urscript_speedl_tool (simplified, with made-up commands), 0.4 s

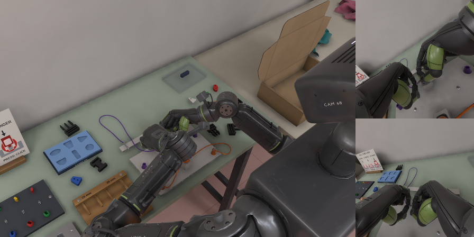R 23 849 686, -53 61 -59, -63 17 76, 0, tips 18 41 105, 20 52 108, 7 44 68, -10 41 60, -21 40 54. L 4 871 668, -1 98 20, 63 16 -76, 0, tips 18 -38 106, 19 -51 107, 7 -44 68, -10 -40 60, -21 -40 54. Base. Camera 901, 6 74 67, 100 -8 0

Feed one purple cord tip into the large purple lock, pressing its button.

right: speedl(in_tool([-0.002, 0.000, -0.001, 0.00, 0.00, 0.00]), a=5)
right: rq_move(255)
right: set_thumb([-0.001, 0.010, -0.007])
right: set_index([0.003, -0.015, -0.008])
right: set_middle([0.000, 0.000, -0.006])
right: set_ring([0.000, 0.001, -0.003])
right: set_little([-0.001, 0.002, -0.004])
left: speedl(in_tool([0.023, -0.001, 0.000, 0.00, 0.00, 0.00]), a=5)
left: rq_move(255)
left: set_thumb([0.000, 0.007, 0.003])
left: set_index([0.000, -0.004, 0.002])
left: set_middle([0.000, 0.000, -0.007])
left: set_ring([0.001, -0.002, -0.004])
left: set_little([-0.002, -0.002, -0.006])
set_base([0.000, 0.000, 0.000])
